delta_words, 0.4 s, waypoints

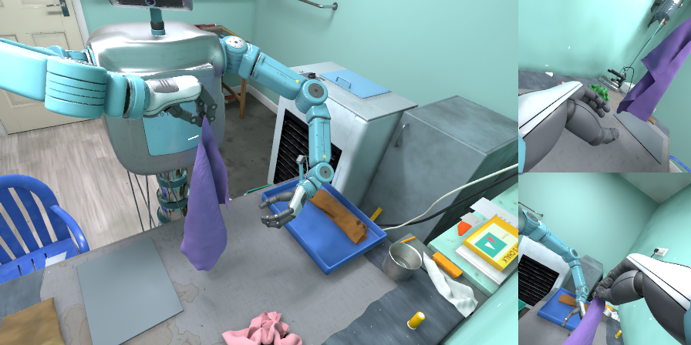R -90 295 505, 31 85 43, 79 -48 38, 0, tips 12 45 123, 20 50 125, 4 55 127. L 75 638 591, -93 34 -11, -12 0 99, 35, tips 15 -22 124, 21 -71 125, 4 -71 125. Base. Camera 814, 6 64 77, 100 -9 0

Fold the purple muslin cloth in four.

R right 0t506520491i499487494m501490495 Lt500500500i500500500m500500500
